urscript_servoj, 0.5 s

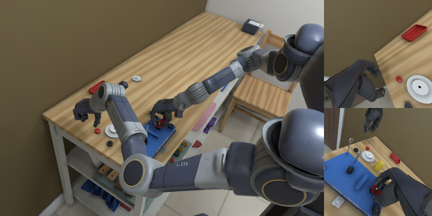R joints 58 60 -119 107 14 -60 75, 445 -158 67, 0 0 -100, 100 3 0, 19, tips 15 28 124, 25 63 126, 6 61 125, -10 41 64, -21 39 58. L joints 4 56 -59 52 23 -58 40, 663 21 106, 0 0 -100, -100 9 0, 39, tips 15 -20 124, 24 -73 125, 6 -74 125, -10 -40 66, -22 -39 59. Torso joints 662. Base. Camera 212 556 820, 24 -71 -66, -89 -43 15
servoj([1.0075, 1.0457, -2.0762, 1.8639, 0.2529, -1.0551, 1.3061]) # right
rq_move(205) # right
set_thumb([0.015, 0.028, 0.124]) # right
set_index([0.025, 0.063, 0.126]) # right
set_middle([0.006, 0.061, 0.125]) # right
set_ring([-0.010, 0.041, 0.064]) # right
set_little([-0.021, 0.039, 0.058]) # right
servoj([0.0727, 0.9746, -1.0338, 0.9007, 0.3968, -1.0206, 0.6910]) # left
rq_move(153) # left
set_thumb([0.015, -0.020, 0.124]) # left
set_index([0.024, -0.073, 0.125]) # left
set_middle([0.006, -0.074, 0.125]) # left
set_ring([-0.010, -0.040, 0.066]) # left
set_little([-0.022, -0.039, 0.059]) # left
set_torso([0.662])
set_base([0.000, 0.000, 0.0000])

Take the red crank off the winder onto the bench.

servoj([1.0635, 1.1437, -2.0290, 1.9642, 0.3566, -1.0890, 1.2630]) # right
rq_move(245) # right
set_thumb([0.016, 0.044, 0.120]) # right
set_index([0.023, 0.053, 0.123]) # right
set_middle([0.005, 0.056, 0.123]) # right
set_ring([-0.010, 0.041, 0.059]) # right
set_little([-0.020, 0.040, 0.054]) # right
servoj([0.0723, 0.9749, -1.0339, 0.9013, 0.3965, -1.0216, 0.6915]) # left
set_middle([0.006, -0.074, 0.126]) # left
set_ring([-0.010, -0.040, 0.065]) # left
set_little([-0.021, -0.039, 0.059]) # left
set_base([0.000, 0.000, -0.0002])
